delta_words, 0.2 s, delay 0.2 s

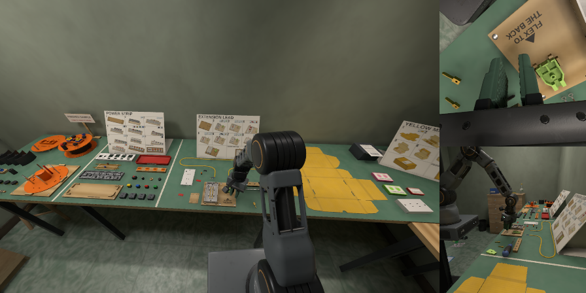R 78 684 419, -12 97 -21, -87 -1 50, 17. Base. Camera 745, 0 66 76, 100 0 0

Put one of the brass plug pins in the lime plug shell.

R right 72 near 16 tipaway 9 ccw 37 tipright 2 B500500500
